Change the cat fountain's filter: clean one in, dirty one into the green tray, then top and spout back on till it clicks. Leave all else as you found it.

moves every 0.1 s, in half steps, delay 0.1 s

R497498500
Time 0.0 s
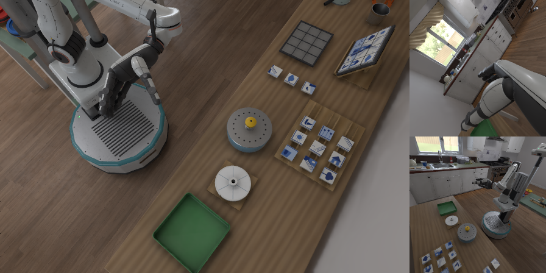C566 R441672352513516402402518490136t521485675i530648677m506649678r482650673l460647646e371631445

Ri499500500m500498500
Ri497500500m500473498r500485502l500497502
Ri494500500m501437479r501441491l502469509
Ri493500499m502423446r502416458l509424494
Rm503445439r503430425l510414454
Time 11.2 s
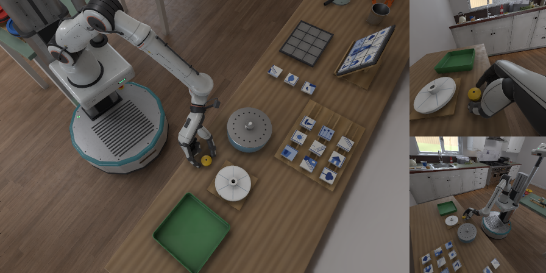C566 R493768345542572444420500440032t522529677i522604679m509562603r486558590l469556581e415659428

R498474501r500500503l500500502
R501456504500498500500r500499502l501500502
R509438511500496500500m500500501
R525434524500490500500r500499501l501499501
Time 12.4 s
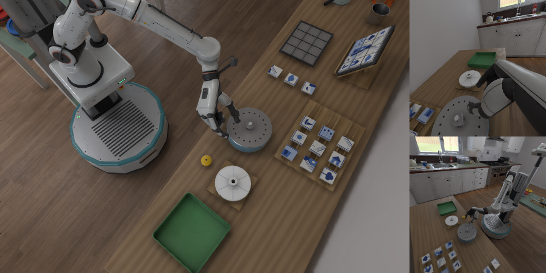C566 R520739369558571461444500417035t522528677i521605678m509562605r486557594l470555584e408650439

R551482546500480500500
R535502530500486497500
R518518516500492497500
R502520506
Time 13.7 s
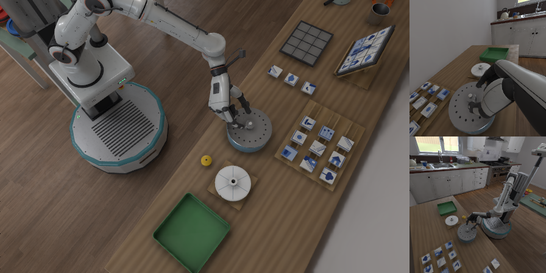C566 R532744378563571469456500410029t521532676i521602678m509562605r486557594l470555584e413653441

R515532490t501505499i501494499m500500498r500501498l500501499
R509524492t501500500i500499500m500500501r500501500l500500501
R505510496t500506499i500494499m500500499r500500498l500500499
Rt499498501i499501501m500500501r500500501l501500501
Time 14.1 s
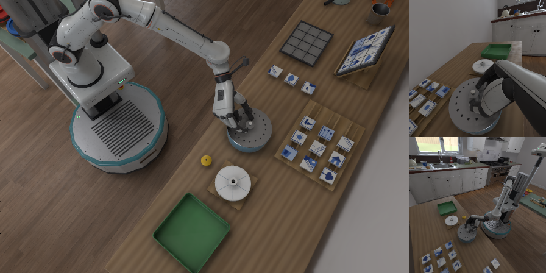C566 R536751375563571469456500410023t522535676i522599677m509562604r486557593l469556584e418659440

R497498500t500502500i500497500r500499500l501500500
Rt501508499i501492499m500500496r500501496l501501497
Rt501515497i502485497r500500496
Rt501515497i502485497m500500495r500500496l501501496
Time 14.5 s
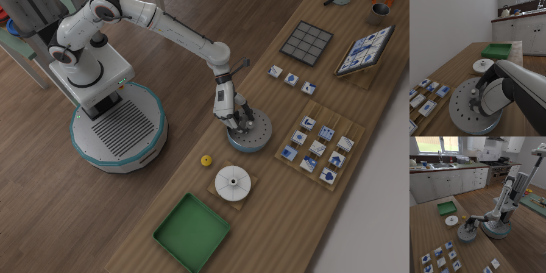C566 R536752375563571469456500410019t522538676i522596678m509561604r486557592l470556583e418659440

Rt501511498i501490498m500500495r500500496l501501497
R497494500t501512497i501489497r500500496l501501497
R497480500t501513497i501488497m500500496r500501496l500501497
R497460500t501514497m500500496r500501496l500501497
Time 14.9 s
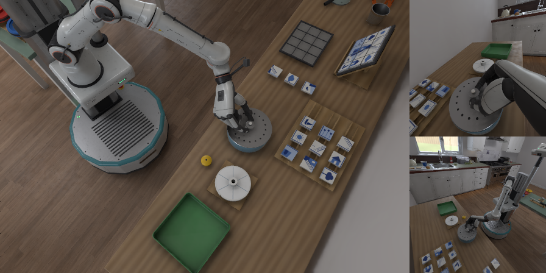C566 R536752375563571470456500410014t522541676i523592677m509562597r486557587l470557578e418659440

R497436500t501516496i501486496m500500496r500501496l500501497
R497426500m500500496r500501496l500501497
R497434500i502485496m500501497l500501497
R497454500m500502498r499502498
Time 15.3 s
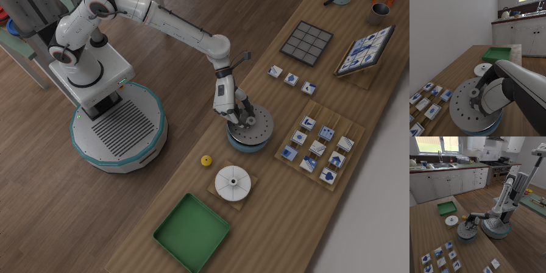C566 R536741375563571469456500410014t521542676i521592677m509562592r486558582l469559574e414655440

R497476500
R497492500
Rm500501499r500502499
hold
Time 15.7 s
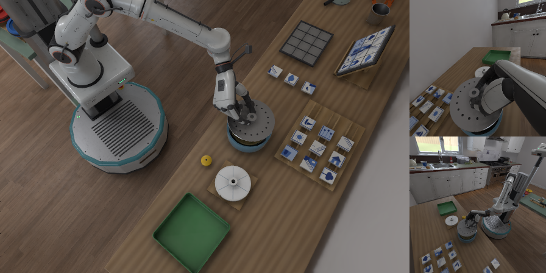C566 R536735375563571470456500410015t521542676i522592677m509563590r486560580l469559573e412653440

R498494501
R498480504
R499468511
R506470536499494498500
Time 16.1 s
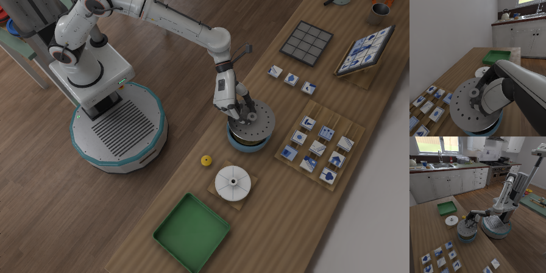C566 R537733376563571470456500410015t521542676i522592677m509564589r486561580l469559572e412653441

R516484564499490498500
R524508586500488500500
R526530592500486500500
R526538592500486500500
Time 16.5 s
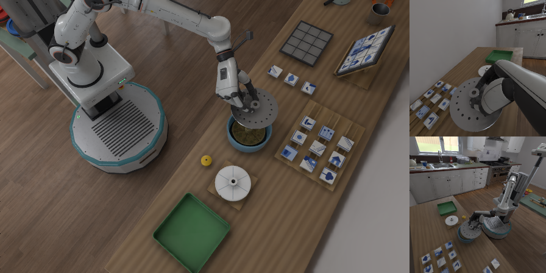C566 R540731389565571473462500407015t521542676i522592677m509564589r486561580l469559572e411652445

R525536593500486500500
R526536595500484497500
R524540592500484497500
R521546579500486500500
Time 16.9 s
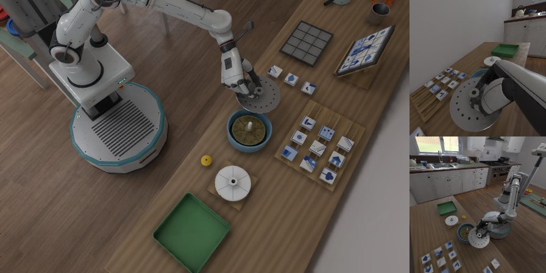C566 R547740409568571480472500404015t521542676i522592677m509564589r486561580l469559572e415655452

R516552564500490500500
R511560542502494499500
R505566522502496499500
R501564507
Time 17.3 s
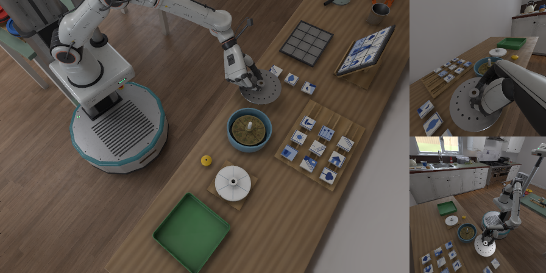C566 R551752424569570485479499402015t521542676i522592677m509564589r486561580l469559572e420661457

R497556503
R496540501500498500500
R497524500
R497508500
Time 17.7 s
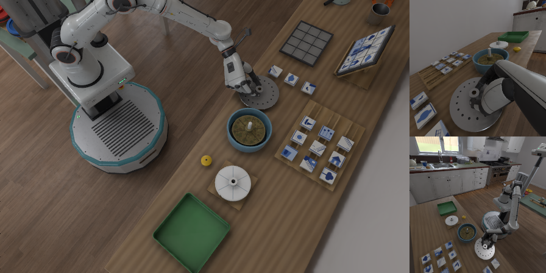C566 R552765425570570486480500402015t521542676i522592677m509564589r486561580l469559572e424666458

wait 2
R497500500t501512497i502489497
Rt500504499i500496499
Rt500499500i500501500
Rt500499500i500501500
Rt500498500i500502500
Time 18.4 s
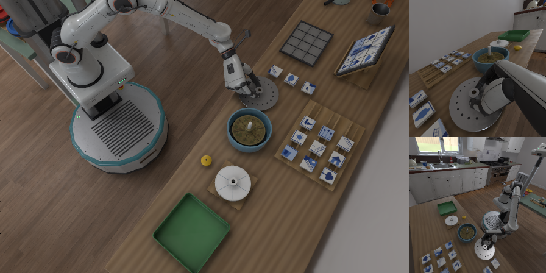C566 R552766425570570486481500402017t522540676i522594677m509564589r486561580l469559572e425667458

R497498500t499498500i500502500
Rt499496500i500503500
Rt499496500i500502500
Rt499496500
Ri500499500
R497496500t498494500i500502500m500499503r500499502l500499502
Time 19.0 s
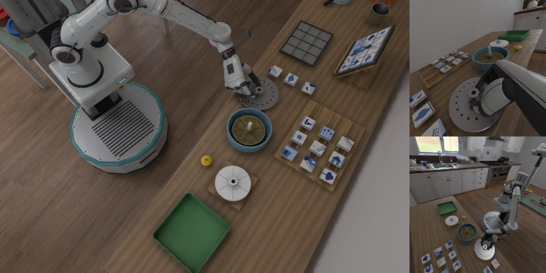C566 R551766425570570486480500402023t522536676i522597677m509564589r486561580l469559572e425667458

R497484500t498491500i500505500m500499508r500500505l500500504
R497466497t498491501i500506501m500499508r500499506l500499505
R493448485501502502500t500497501m500500509r500499504l501497508
R483440467503506503500t501501500m500499508r500496506
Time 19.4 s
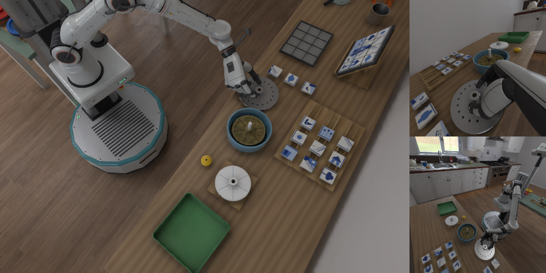C566 R551762425569571486480500402034t520527676i522602678m509563597r486560585l469558577e423665457

R477442444502510506500t501503500m500500503r500497505l501499503
R470448426502512509500m499500503r500498505l501500503
R467452419502512509500m499500503
R464454415504514507500m500500503r500500503
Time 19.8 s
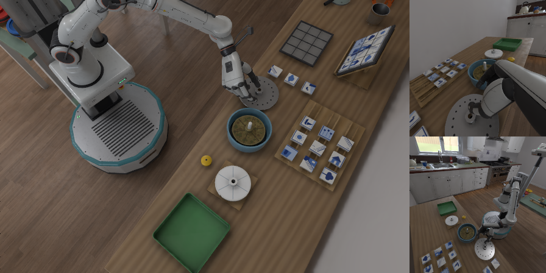C566 R546750411565574482473500404032t521530677i522603678m509562603r486557591l470556583e419659453

R464456415504514507500m500500502
R464454415502514509500m500500501
R467456419501514507500
R469460422501514507500
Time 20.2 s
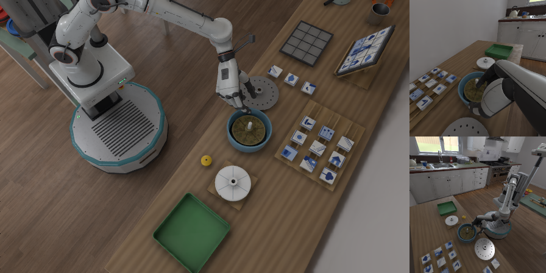C566 R538741392558579478464501407031t521530677i522603678m509562605r486557593l470556584e414654446

R473476432502512506500
R477496447502508506500
R483512467500506503500
R491518486498504501500
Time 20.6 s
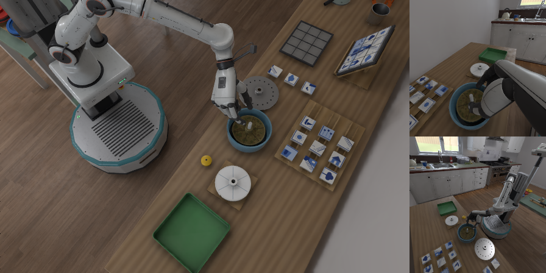C566 R533738378553582476457501410031t521530677i522603678m509562605r486557593l470556584e413654441

R497516497
R499510498
R497506500
hold
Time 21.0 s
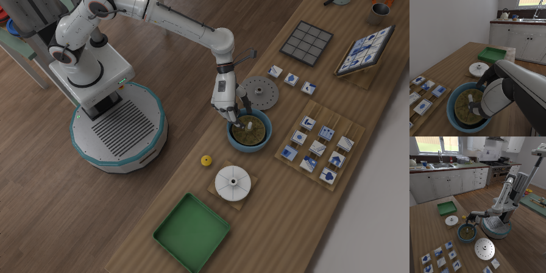C566 R533741377552582474456500410031t521530677i522603678m509562605r486557593l470556584e415655440

R496500501
hold
hold
hold
R502510499t500505500i499494500
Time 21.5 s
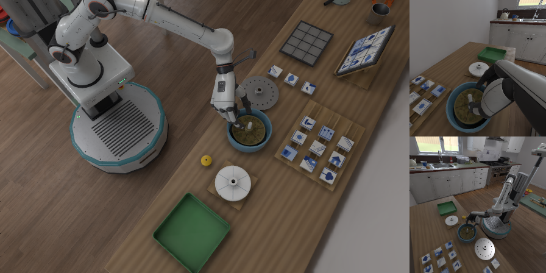C566 R532742377552582474456500410031t521530677i522603678m509562605r486557593l470556584e415655440

R505524496
R508536494t500505500
R509538492t500503500i500495499
R509542495500498500500t500501500i500499499
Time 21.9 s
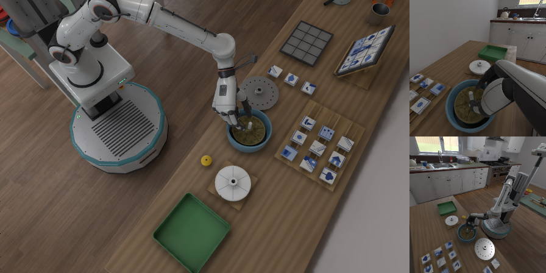C566 R534748377552582474456500410024t521535677i521598679m509562605r486557593l470556584e417658439

R509542495
R506536495i500501500
R505524496
R502510499
